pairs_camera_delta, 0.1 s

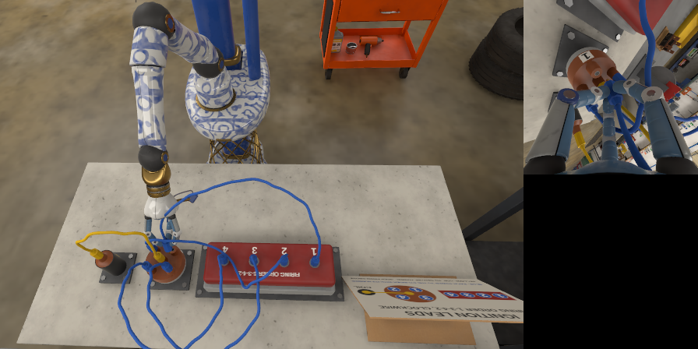R -270 190 877, 3 94 35, -5 35 -93, 12, tips 0 -10 143, 15 3 145, -15 4 145. Base. Camera 1014, -3 -52 -85

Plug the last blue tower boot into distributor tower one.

position x=+1 y=+1 z=+0 rotation rx=+3.2 ry=+0.0 rz=-0.1 grip=-12 thumb thumb_x=+0 thumb_y=+6 thumb_z=-4 index index_x=-18 index_y=-5 index_z=-10 middle middle_x=+19 middle_y=-7 middle_z=-10
